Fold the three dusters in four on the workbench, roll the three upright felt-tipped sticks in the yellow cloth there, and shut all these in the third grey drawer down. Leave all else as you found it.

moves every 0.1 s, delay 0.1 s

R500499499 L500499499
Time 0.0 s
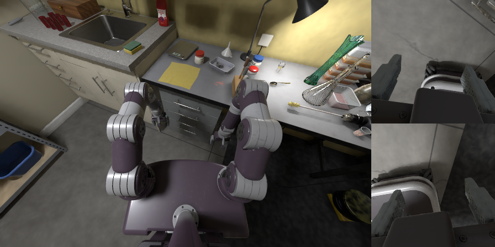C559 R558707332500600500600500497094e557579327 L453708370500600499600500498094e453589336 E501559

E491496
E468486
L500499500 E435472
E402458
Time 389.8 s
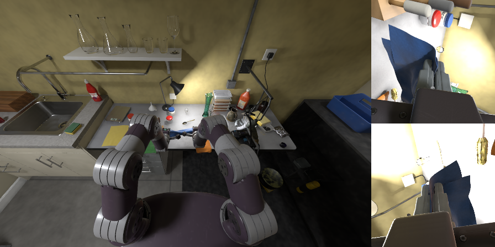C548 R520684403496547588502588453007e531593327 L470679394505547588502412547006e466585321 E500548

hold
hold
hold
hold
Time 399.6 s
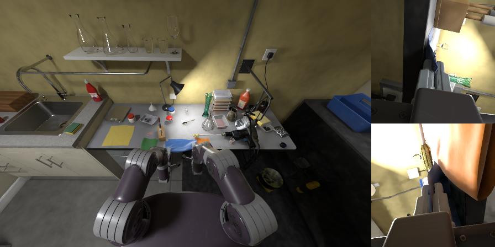C548 R519713386496518598501598482007e525634322 L470717376506514599501401513006e469641321 E500548

hold
hold
hold
hold
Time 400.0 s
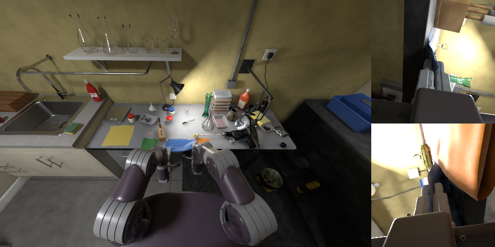C548 R519713386496518598501598482007e525634322 L470717376506514599501401513006e469641321 E500548

hold
hold
hold
hold
hold
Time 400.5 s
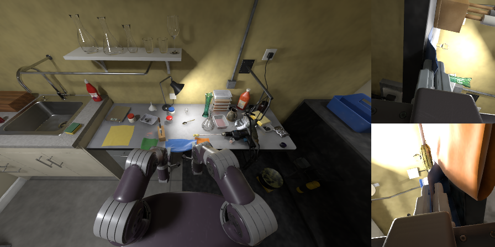C548 R519713386496518598501598482007e525634322 L470717376506514599501401513006e469641321 E500548

hold
hold
hold
hold
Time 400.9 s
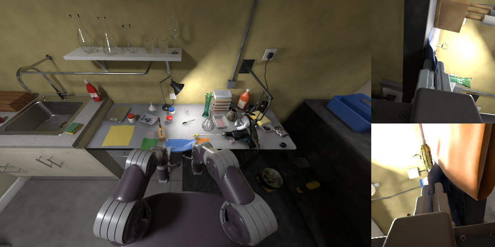C548 R519713386496518598501598482007e525634322 L470717376506513599501401513006e469641321 E500548

hold
hold
hold
hold
hold
hold
hold
hold
L501501499
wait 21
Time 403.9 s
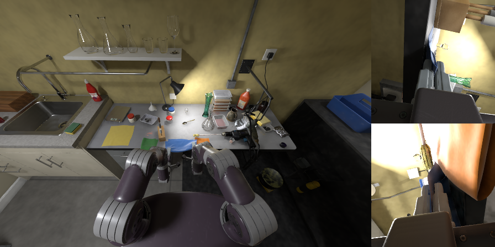C548 R519713386496518598501598482007e525634322 L470717376506514599501401513006e469641321 E500548

hold
hold
hold
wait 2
L502500499500500500540
